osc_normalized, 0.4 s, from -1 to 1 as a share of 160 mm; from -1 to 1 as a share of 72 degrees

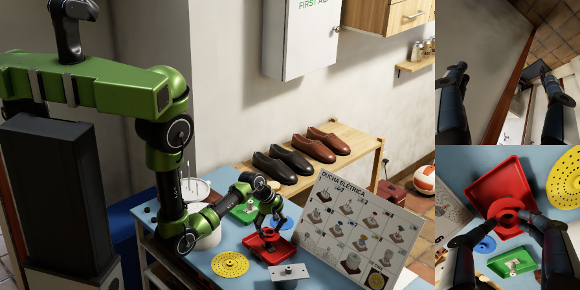R 438 -434 946, 0 0 -100, -56 83 0, 35, tips 0 -26 145, 12 26 147, -12 26 146. L 532 686 1112, 33 34 -88, -94 6 -33, 126, tips 0 75 145, 12 -74 147, -12 -74 147. Base. Camera -994 -765 2129, 82 30 -49, 34 -94 -2

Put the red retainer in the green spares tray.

[0.415, 0.106, 0.009, 0.006, -0.001, -0.135, 0.67, 0.000, 0.000, 0.000, 0.000, 0.000, 0.000, 0.000, 0.000, 0.000, 0.000, 0.000, 0.000, 0.000, 0.000, 0.000, -1.00, 0.000, 0.000, 0.000, 0.000, 0.000, 0.000, 0.000, 0.000, 0.000, 0.000, 0.000, 0.000]
